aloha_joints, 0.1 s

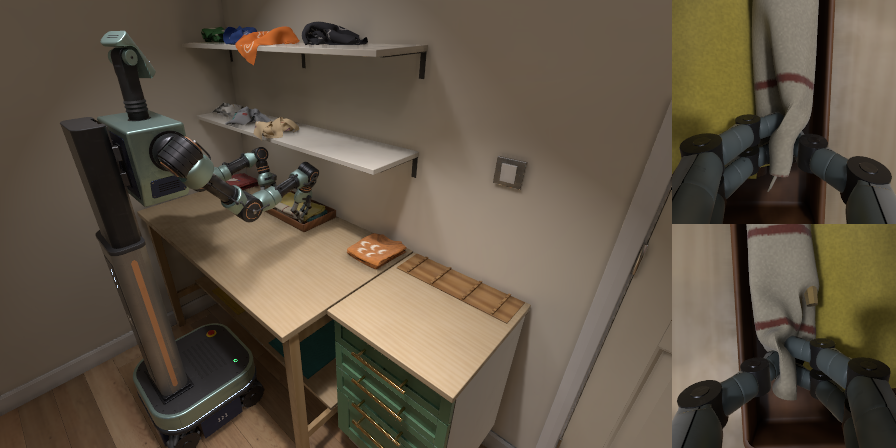R joints 34 -7 69 14 -102 7, 587 -99 54, -2 34 -94, 100 1 -2, 0, tips 0 -7 144, 12 9 146, -12 8 146. L joints 34 -6 69 15 -103 8, 582 108 50, -3 -34 -94, -100 -1 4, 0, tips 0 6 144, 12 -7 146, -12 -7 145. Torso joints 712. Base. Camera -312 -1325 816, 59 65 -48, 73 -69 -3
[0.591, -0.107, 1.197, 0.269, -1.791, 0.135, 0.00, 0.000, 0.006, 0.144, 0.012, -0.007, 0.146, -0.012, -0.007, 0.145, 0.597, -0.128, 1.196, 0.245, -1.780, 0.121, 0.00, 0.000, -0.007, 0.144, 0.012, 0.009, 0.146, -0.012, 0.008, 0.146, 0.712, 0.000, 0.000, 0.000]

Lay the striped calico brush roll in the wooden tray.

[0.595, -0.104, 1.187, 0.273, -1.794, 0.136, 0.00, 0.000, 0.000, 0.141, 0.012, -0.002, 0.143, -0.012, -0.002, 0.143, 0.602, -0.126, 1.186, 0.257, -1.784, 0.124, 0.00, 0.000, 0.001, 0.141, 0.012, 0.002, 0.143, -0.012, 0.002, 0.143, 0.712, 0.000, 0.000, 0.000]
